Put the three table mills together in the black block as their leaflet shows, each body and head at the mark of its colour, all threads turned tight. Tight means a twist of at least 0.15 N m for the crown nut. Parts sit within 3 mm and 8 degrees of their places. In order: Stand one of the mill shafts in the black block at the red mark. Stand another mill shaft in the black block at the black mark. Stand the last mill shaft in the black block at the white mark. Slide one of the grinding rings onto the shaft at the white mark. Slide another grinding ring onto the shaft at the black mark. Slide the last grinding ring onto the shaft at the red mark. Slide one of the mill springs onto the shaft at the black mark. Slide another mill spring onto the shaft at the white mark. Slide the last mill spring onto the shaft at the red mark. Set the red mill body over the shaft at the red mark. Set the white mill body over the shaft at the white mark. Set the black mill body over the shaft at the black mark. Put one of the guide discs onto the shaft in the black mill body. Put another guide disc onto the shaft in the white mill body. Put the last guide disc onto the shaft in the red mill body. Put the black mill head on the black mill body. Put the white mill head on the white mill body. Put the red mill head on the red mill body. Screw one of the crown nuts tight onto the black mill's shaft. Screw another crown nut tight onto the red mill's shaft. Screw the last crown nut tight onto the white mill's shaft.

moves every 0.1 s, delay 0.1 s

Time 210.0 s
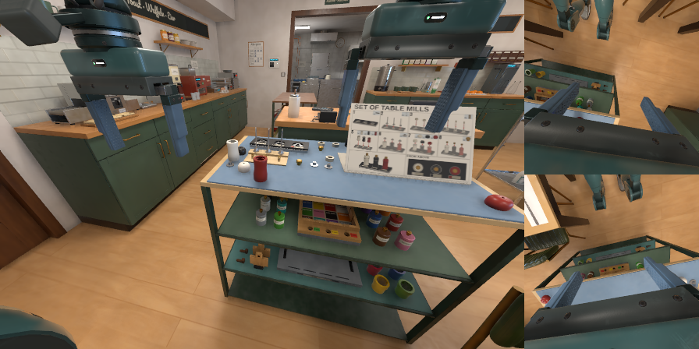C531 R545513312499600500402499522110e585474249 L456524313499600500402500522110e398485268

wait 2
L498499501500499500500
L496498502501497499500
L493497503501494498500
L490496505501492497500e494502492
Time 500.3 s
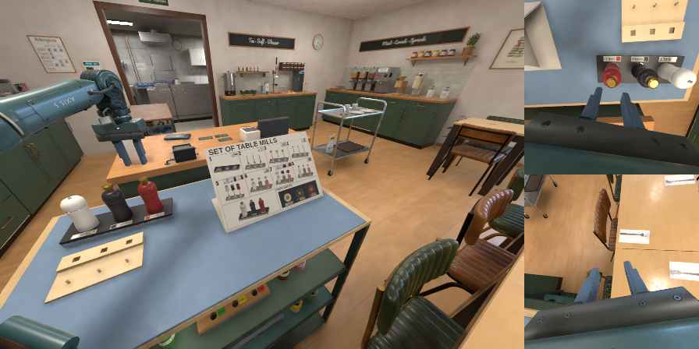C531 R689534307546577544569501427043e634526223 L404558368500600500402500480034e393520296

hold
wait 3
R499501502
hold
hold
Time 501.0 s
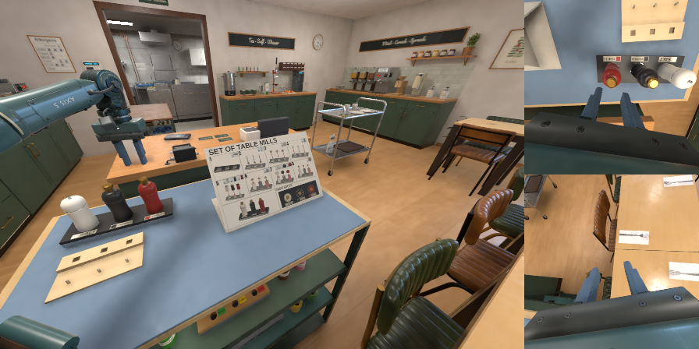C531 R689535308546577544568501427043e634526223 L404558368500600500402500480034e393520296

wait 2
B499501500
B497504500
B494507500
B491509499
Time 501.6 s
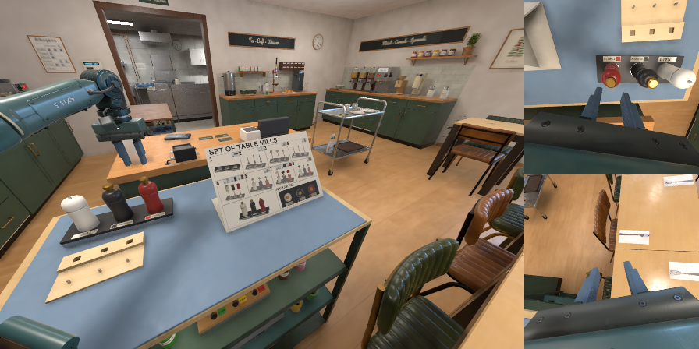C531 R689535308546577544568501427043e634526223 L404558368500600500402500480034e393520296

B489511499
B487514499
B485517499
B483520499
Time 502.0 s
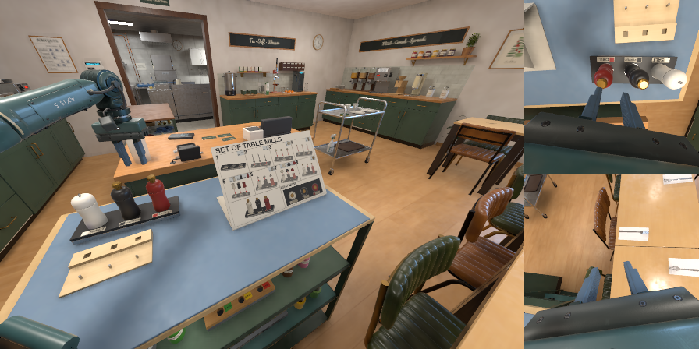C531 R689535308546577544568501427043e634526223 L404558368500600500402500480034e393520296

B480522499
L500500500 B478524498
B476526498
B475528498
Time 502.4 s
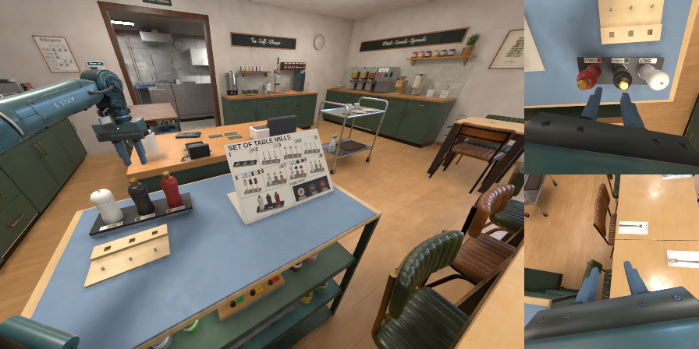C531 R689535308546577544568501427043e634526223 L404558368500600500402500480034e393520296

B473530498
B471531498
B470533498
B469535498
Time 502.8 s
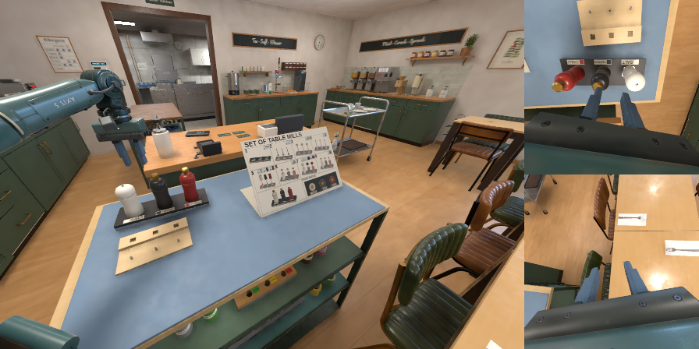C531 R689535308546577544568501427043e634526223 L404558368500600500402500480034e393520296

B467537497
B466537497
B465538497
B464539498
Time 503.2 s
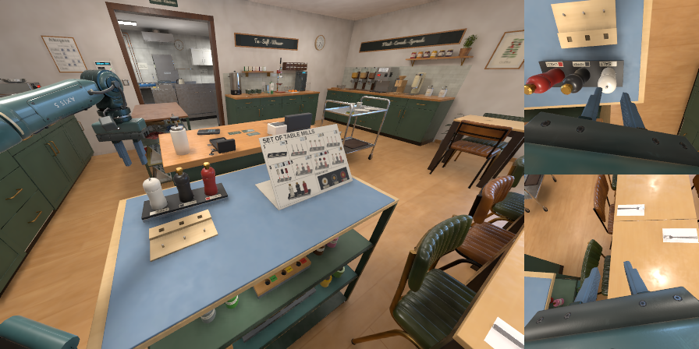C531 R689535308546577544568501427043e634526223 L404558368500600500402500480034e393520296

B464540498
B463541497
R500500500 B463541497
B463541497
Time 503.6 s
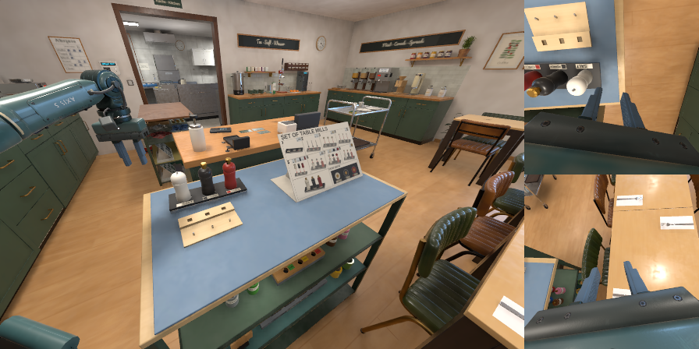C531 R689535308546577544568501427043e634526223 L404558368500600500402500480034e393520296

B463541497
B463541497
B463540498
B464540498
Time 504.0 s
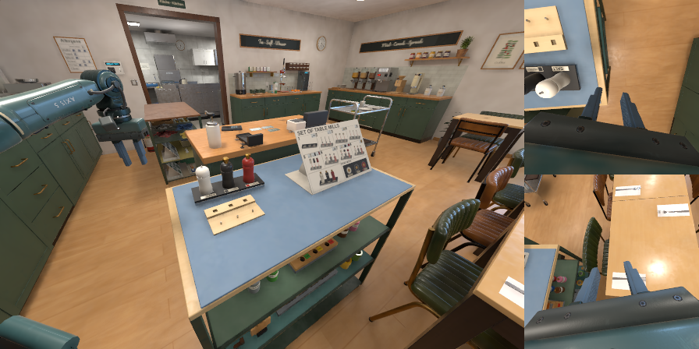C531 R689535308546577544568501427043e634526223 L404558368500600500402500480034e393520296

B465539497
B466538497
B466537497
B467536498
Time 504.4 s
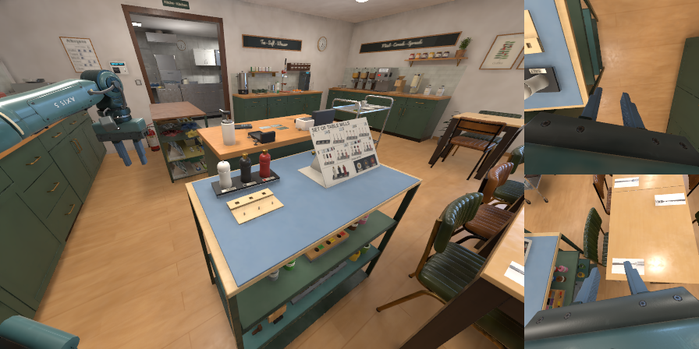C531 R689535308546577544568501427043e634526223 L404558368500600500402500480034e393520296

B468535498
B470533498
B472531498
B474529498
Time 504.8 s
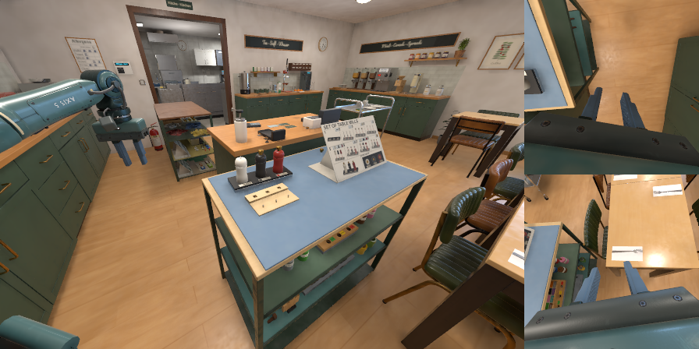C531 R689534308546577544568501427043e634526223 L404558368500600500402500480034e393520296

B475527498
B477526498
B479524498
B481521498
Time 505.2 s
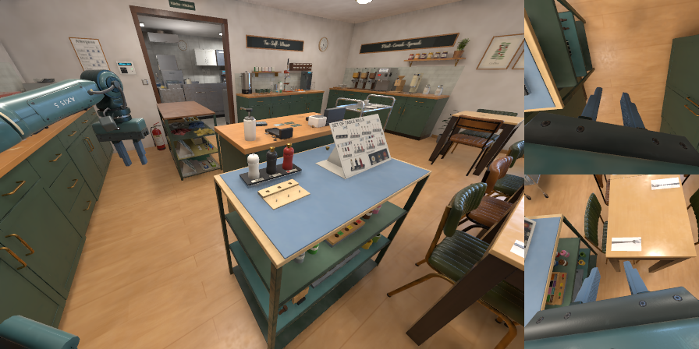C531 R689535308546577544568501427043e634526223 L404558368500600500402500480034e393520296

B483518499
B485516499
B488514499
B490511499
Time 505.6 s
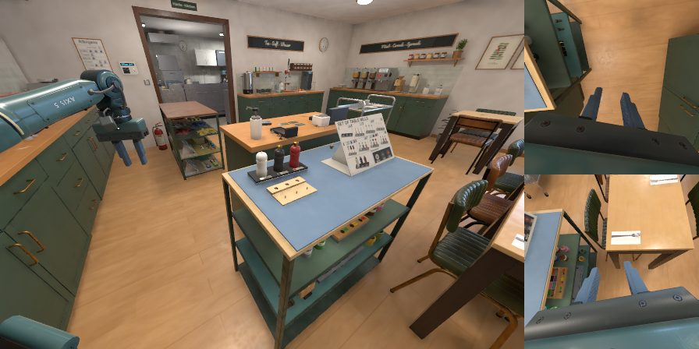C531 R689535308546577544568501427043e634526223 L404558368500600500402500480034e393520296

B492508500
B495505500
B497503500
B499502500
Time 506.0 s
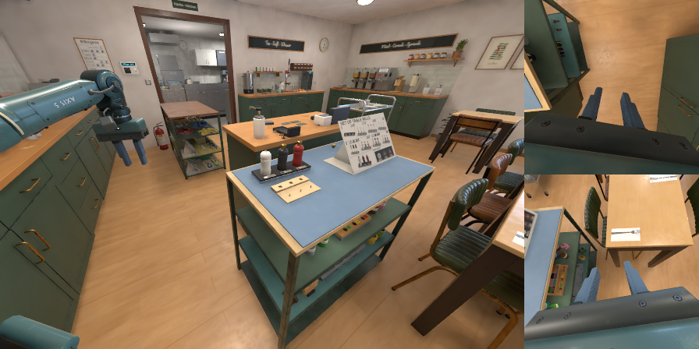C531 R689534308546577544568501427043e634526223 L404558368500600500402500480034e393520296

B501502500
B504503499
B505505499
B506507499
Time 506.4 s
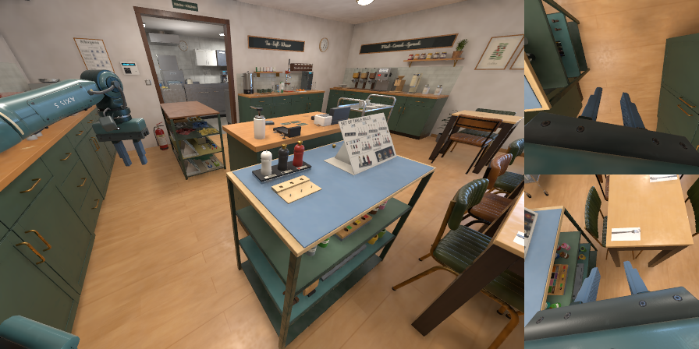C531 R689535308546577544568501427043e634526223 L404558368500600500402500480034e393520296

B508509500
B510511499
B511513499
B513515499
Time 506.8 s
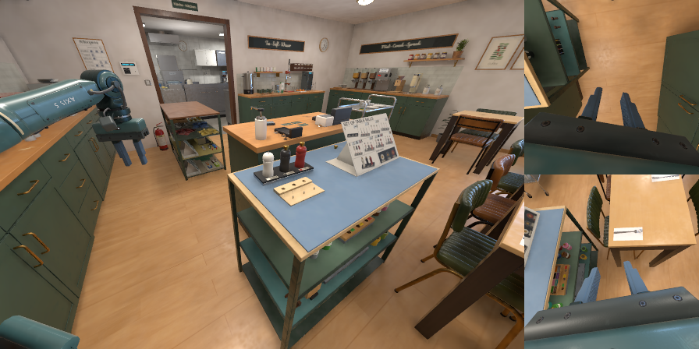C531 R689535308546577544568501427043e634526223 L404558368500600500402500480034e393520296

B514516499
B516518498
B517520498
B519521498
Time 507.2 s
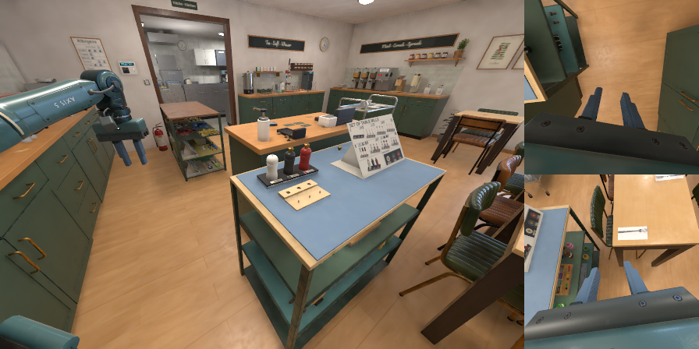C531 R689535308546577544568501427043e634526223 L404558368500600500402500480034e393520296

B520522499
B522524498
B523526498
B525527498
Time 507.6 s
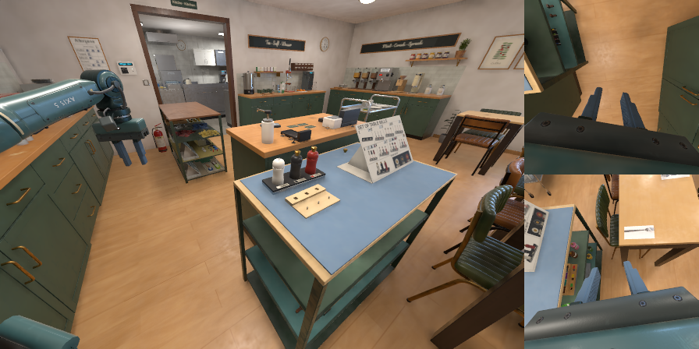C531 R689535308546577544568501427043e634526223 L404558368500600500402500480034e393520296

B526529498
B527530497
B528531497
B529532498
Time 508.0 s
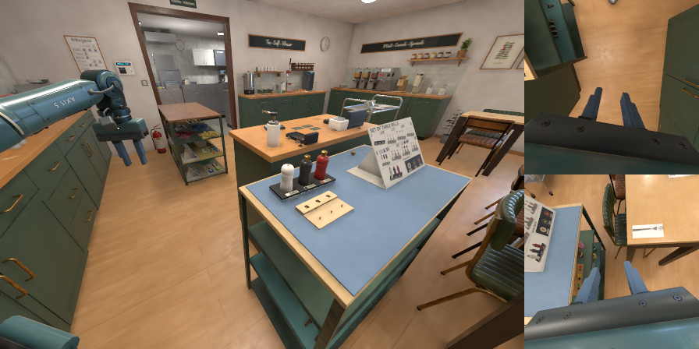C531 R689535308546577544568501427043e634526223 L404558368500600500402500480034e393520296

B530534498
B531535497
B532535497
B532536497
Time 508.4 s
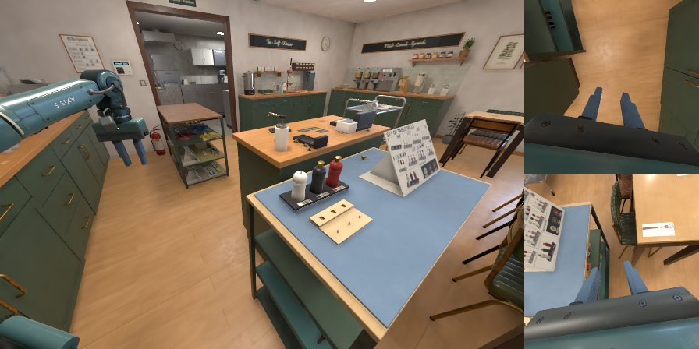C531 R689535308546577544568501427043e634526223 L404558368500600500402500480034e393520296

B533537497
B534538497
B535539497
B536540497
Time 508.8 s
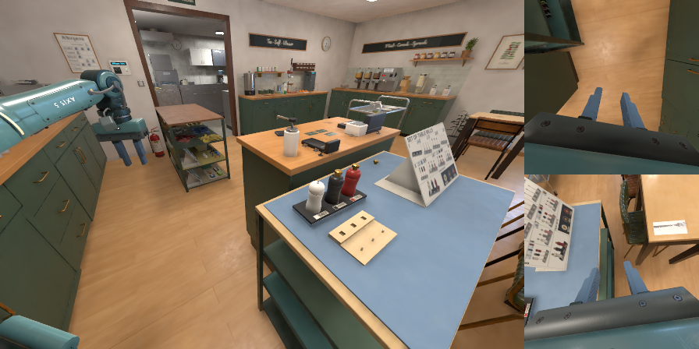C531 R689534308546577544568501427043e634526223 L404558368500600500402500480034e393520296

B536540496
B536541496
B537541497
B537541497
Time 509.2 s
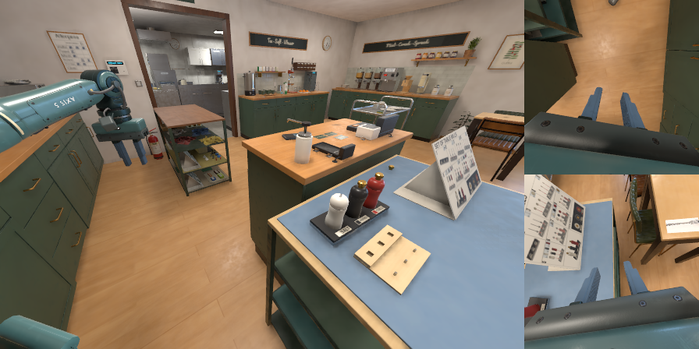C531 R689535308546577544568501427043e634526223 L404558368500600500402500480034e393520296

B537541497
B537542496
B538542496
B538542497
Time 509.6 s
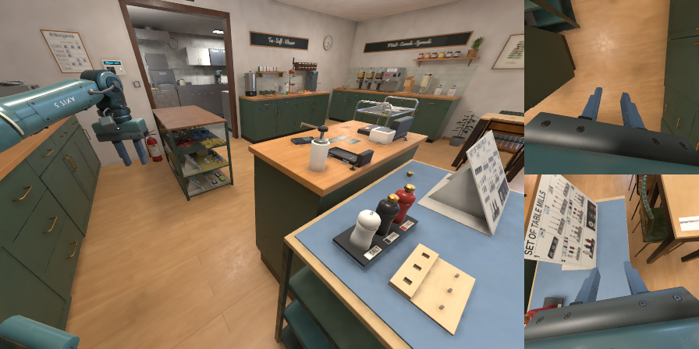C531 R689535308546577544568501427043e634526223 L404558368500600500402500480034e393520296

B537541497
B537541497
B537541496
B537541496
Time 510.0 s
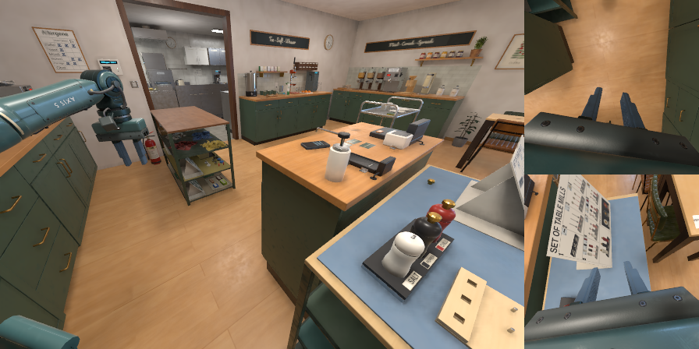C531 R689535308546577544568501427043e634526223 L404558368500600500402500480034e393520296

B536541497
B536540497
B535539497
B535538497
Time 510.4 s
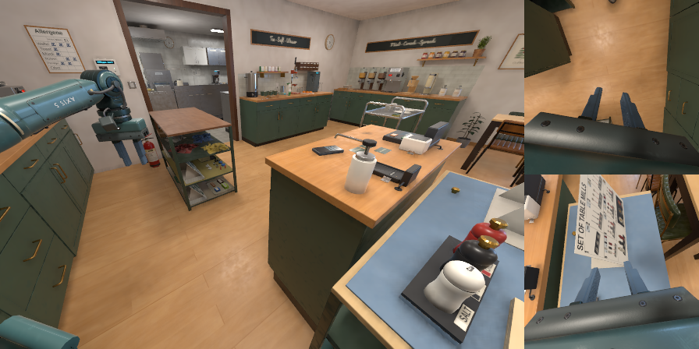C531 R689535308546577544568501427043e634526223 L404558368500600500402500480034e393520296

B534538497
B533538497
B532537497
B532535497
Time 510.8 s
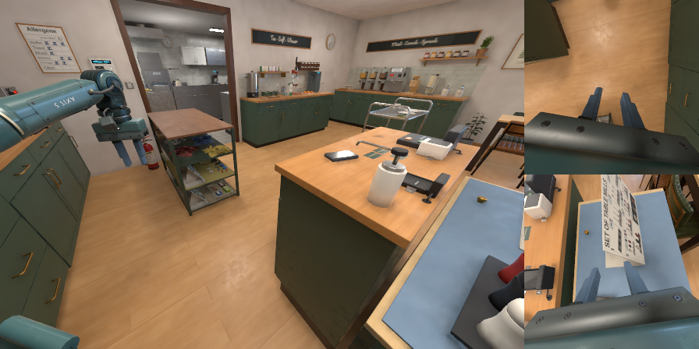C531 R689535308546577544568501427043e634526223 L404558368500600500402500480034e393520296

B531534497
B530533497
B529532497
B528531498
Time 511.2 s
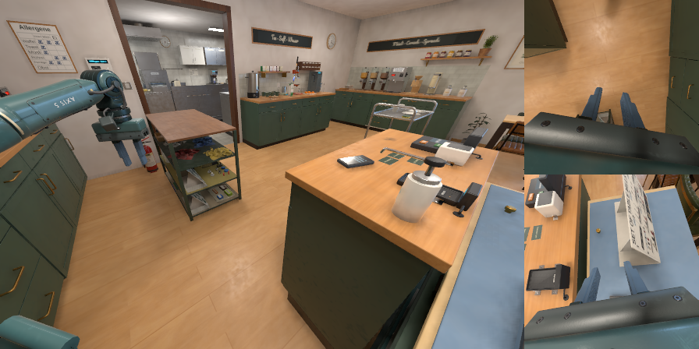C531 R689535308546577544568501427043e634526223 L404558368500600500402500480034e393520296

B526530498
B525528498
B524526498
B523525498
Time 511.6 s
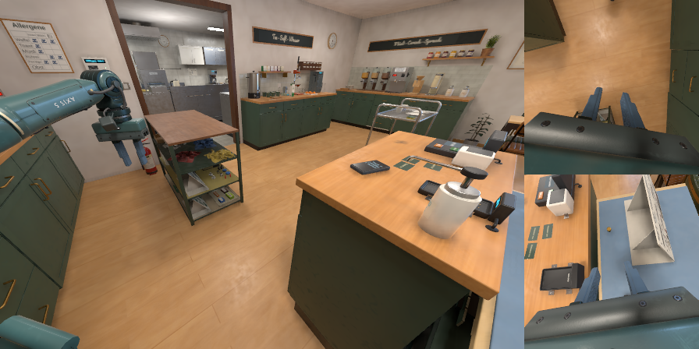C531 R689534308546577544568500427043e634526223 L404558368500600500402500480034e393520296

B521524498
B520523498
B518521498
B517519498
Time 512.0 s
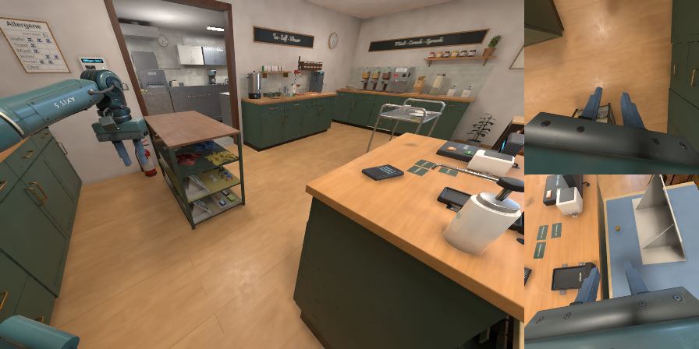C531 R689534308546577544568501427043e634526223 L404558368500600500402500480034e393520296

B516517499
B514515499
B512514499
B511512499
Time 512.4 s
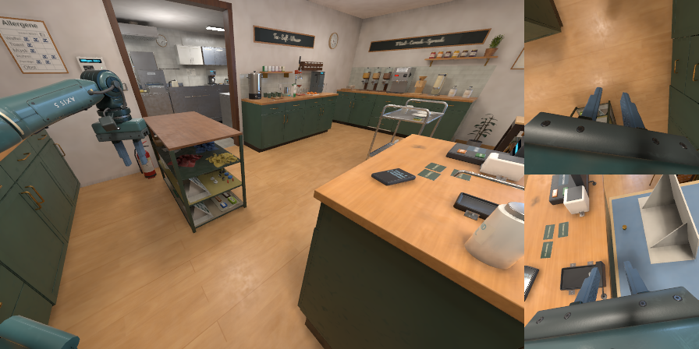C531 R689535308546577544568500427043e634526223 L404558368500600500402500480034e393520296

B510511499
B508509499
B506507499
B504504500
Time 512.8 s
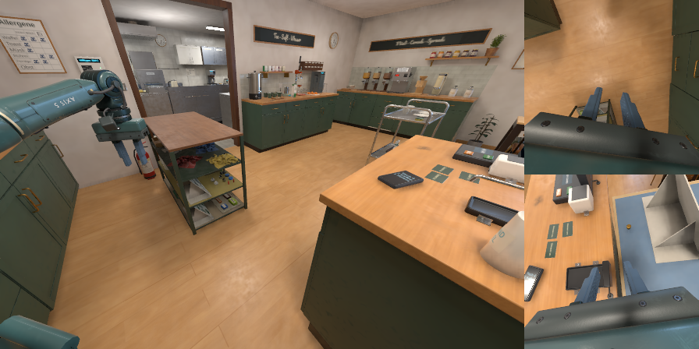C531 R689535308546577544568500427043e634526223 L404558368500600500402500480034e393520296

B502503500
hold
hold
hold
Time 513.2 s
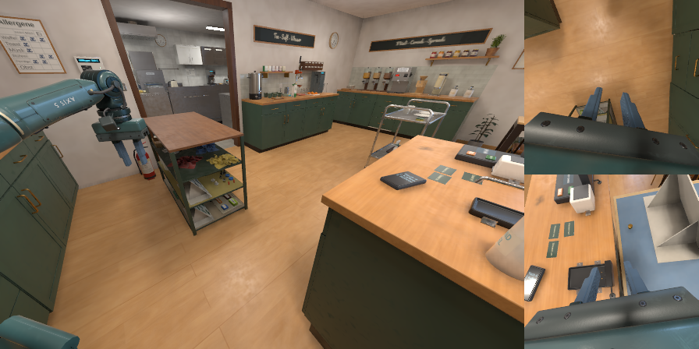C531 R689535308546577544568501427043e634526223 L404558368500600500402500480034e393520296

hold
hold
hold
B503499500
B512497499
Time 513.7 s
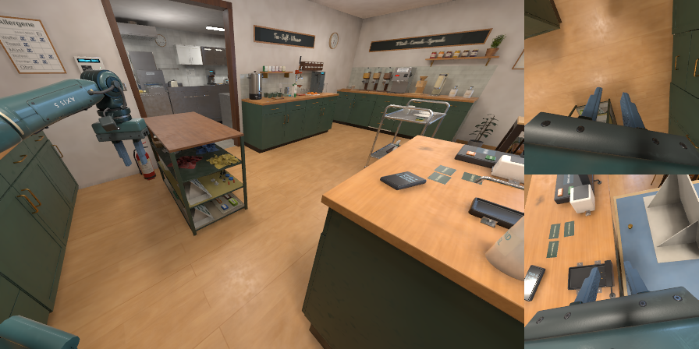C531 R689535308546577544568501427043e634526223 L404558368500600500402500480034e393520296

B525493497
B538489496
B549486495
B556485494
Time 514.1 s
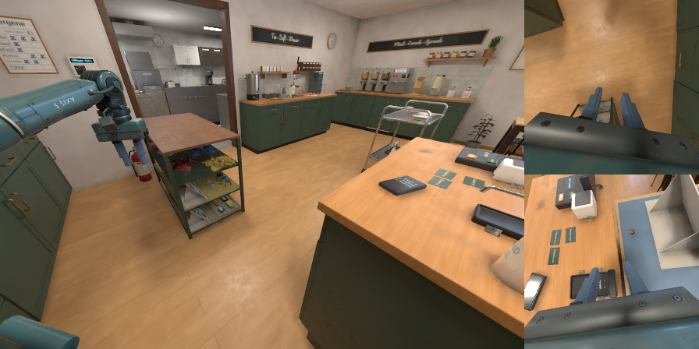C531 R689534308546577544568501427043e633526221 L404558368500600500402500480034e392520294

B560484494
B561483494
B558483494
B552485495
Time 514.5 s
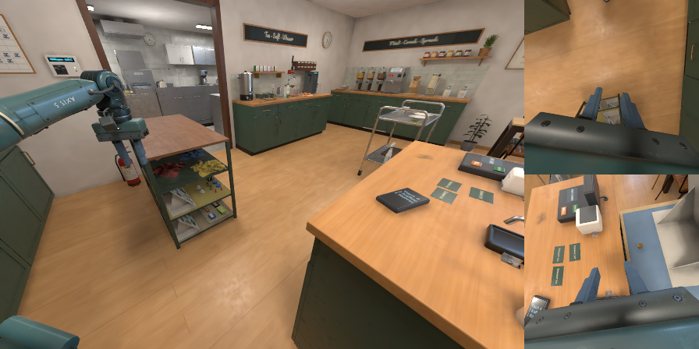C531 R689535308546577544568501427043e632526220 L404558368500600500402500480034e391520293

B543488496
B532491497
B519495498
hold
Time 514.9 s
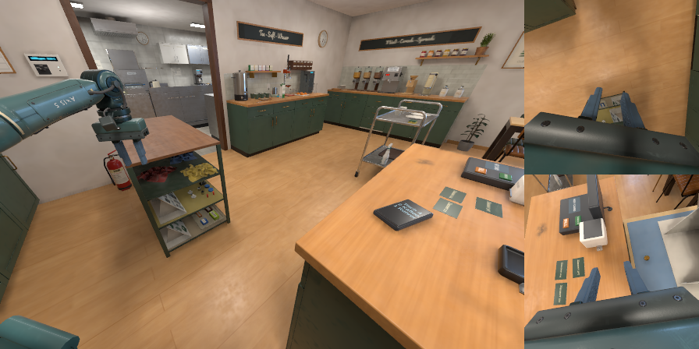C531 R689535308546577544568500427043e633525222 L404558368500600500402500480034e392520294

hold
R505504496501500499500 B500500500
R514513494502501498497
R526525490502502497500
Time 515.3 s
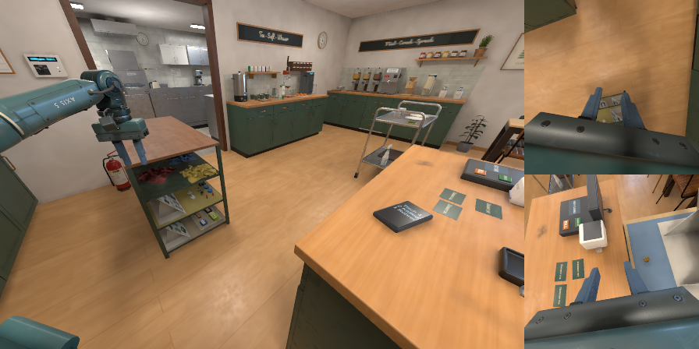C531 R691536307547576544568501427043e634526223 L404558368500600500402500480034e393520296

R532530486503502496500
R535533483504502496500
R535536484504502495500
R534538485504503495500
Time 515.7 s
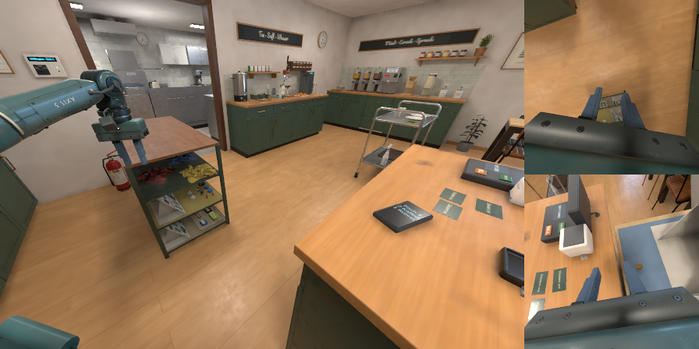C531 R704549301552572546566500425040e635532217 L404558368500600500402500480034e393520296

R532539485504503496497
R529541486504502496500
R526543487503501496497
R523546489502501497500
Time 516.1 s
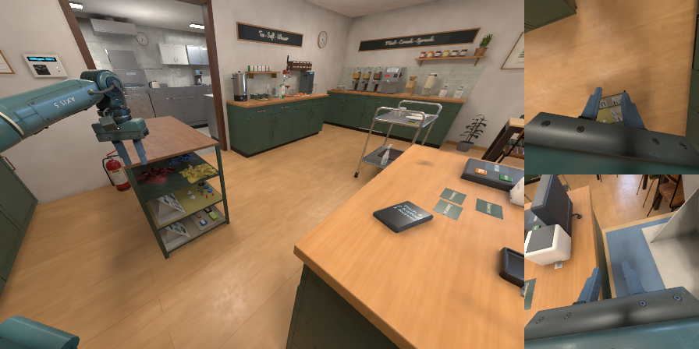C531 R717566295559566548563500422036e635537213 L404558368500600500402500480034e393520296

R520547491502502497500
R515548493502501498500
R510547495502501499500
R506538497
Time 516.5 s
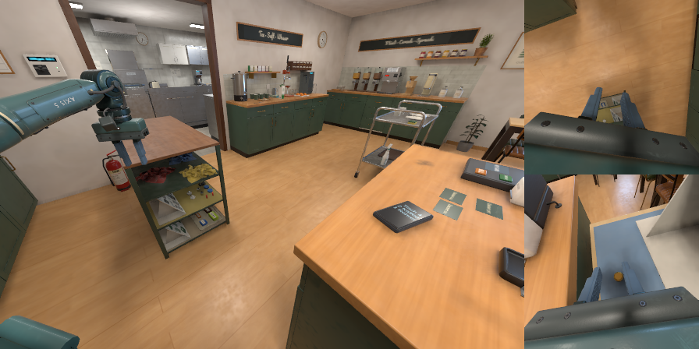C531 R725586291562562548562500421036e635540215 L404558368500600500402500480034e393520296

R502526499
R500513499
hold
hold
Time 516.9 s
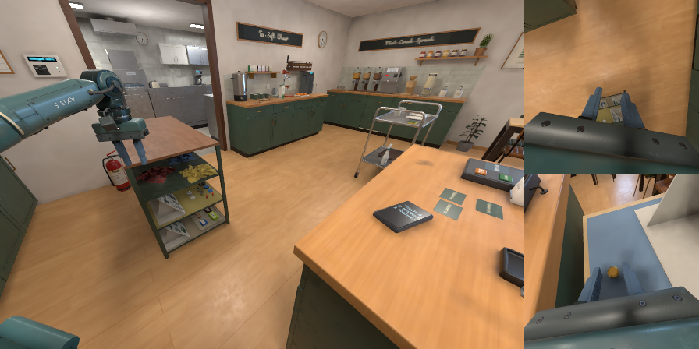C531 R726596290562561548561500421036e635542218 L404558368500600500402500480034e393520296

hold
R503506503
R507512506
R507517507
R505519505
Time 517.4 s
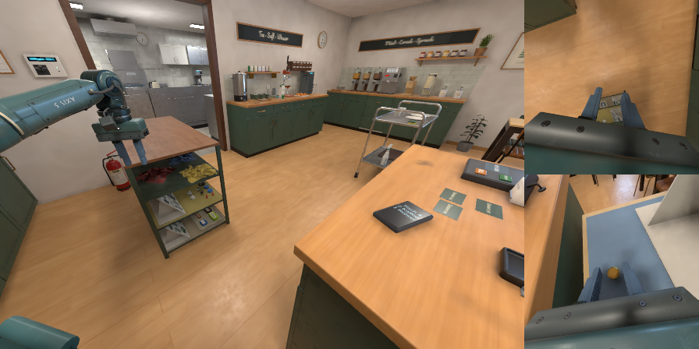C531 R727598292562562548561501421036e635543222 L404558368500600500402500480034e393520296

R503516502
R502511500
R501505499
R500502500
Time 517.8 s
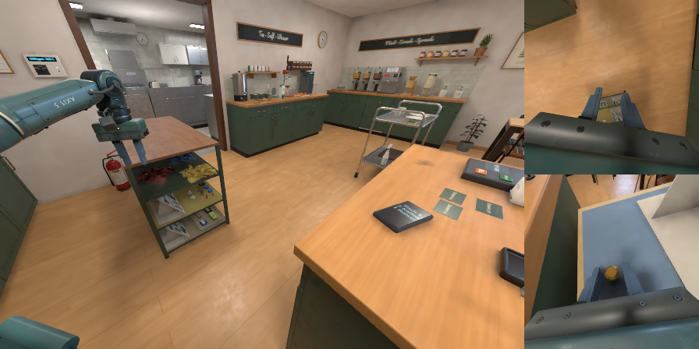C531 R729605293562562548561501421036e635548227 L404558368500600500402500480034e393520296

hold
R500500500500500499464
hold
hold
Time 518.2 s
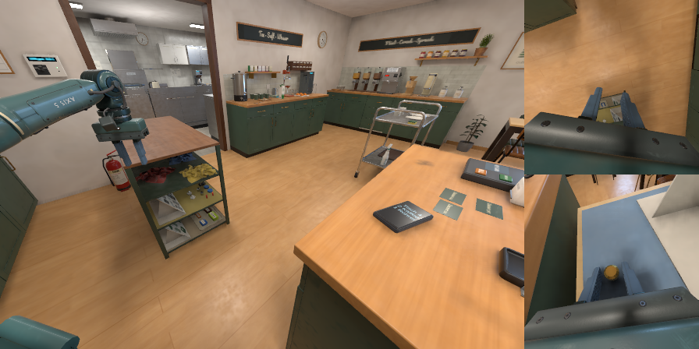C531 R729605293562561548561500421031e635548228 L404558368500600500402500480034e393520296

hold
hold
hold
R500489500
R500477500e502485492
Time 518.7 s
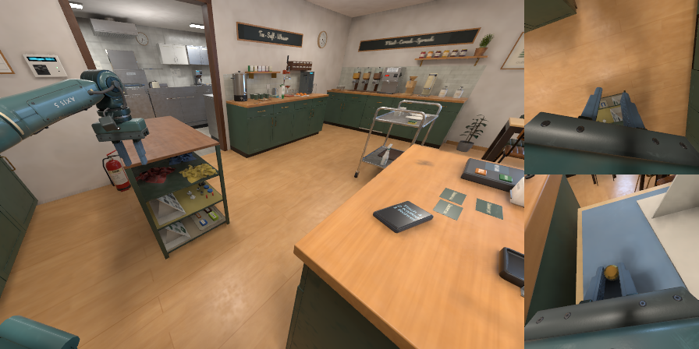C531 R729605293563561548561500421024e635548227 L404558368500600500402500480034e393520296

R500461500e503478488
R499450500e502481485
R499444500e500484485
R499443500
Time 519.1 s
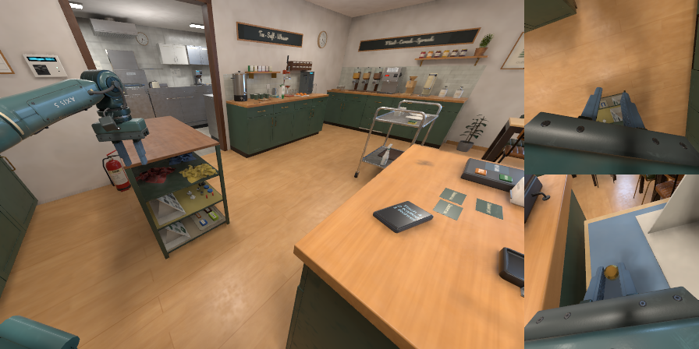C531 R729590293563561548561500421024e635541222 L404558368500600500402500480034e393520296

R497443501500499501500
R493444502499498501500
R486446503498497501500
R478448504498496502500
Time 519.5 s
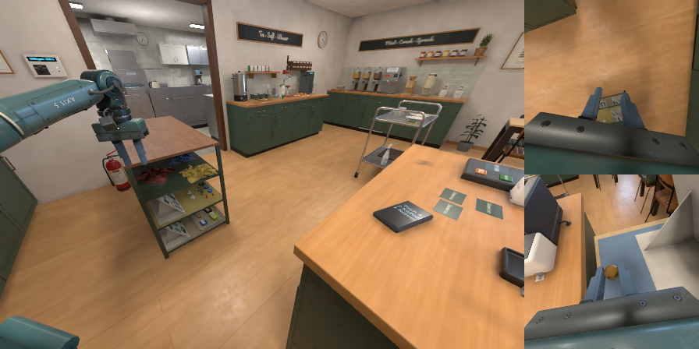C531 R727566293561562549562500422024e635535218 L404558368500600500402500480034e393520296

R469453506497494504500
R461460508496493505500
R454469509495491505500
R448476510495490505500
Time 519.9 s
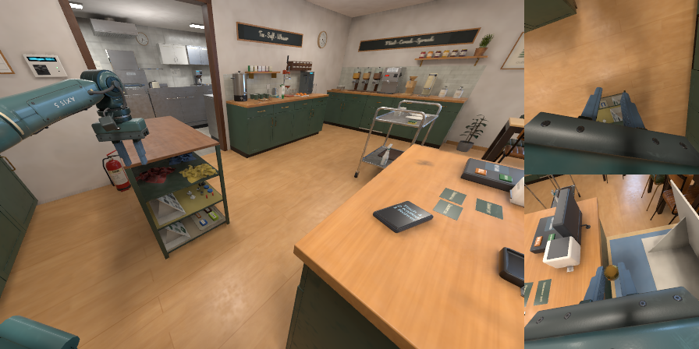C531 R715546295554567551568500427024e635532216 L404558368500600500402500480034e393520296

R444485510494489506500
R442491510493488506500
R440496511492488506500
R439499511492488506500e499495500
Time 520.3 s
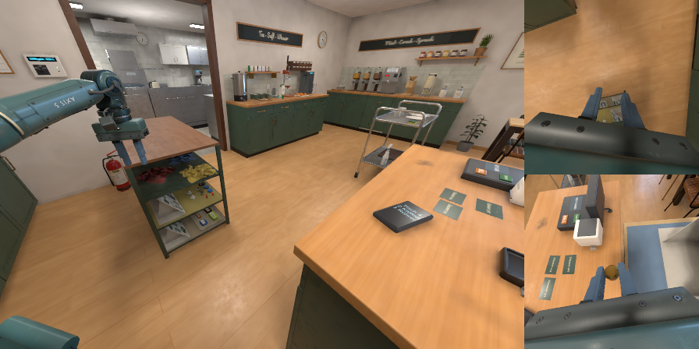C531 R692538299541575552579499438024e635532213 L404558368500600500402500480034e393520296

R439500511492487506500e499493501
R440500510492487506500
R439502510492488505500
R439503509491488505500
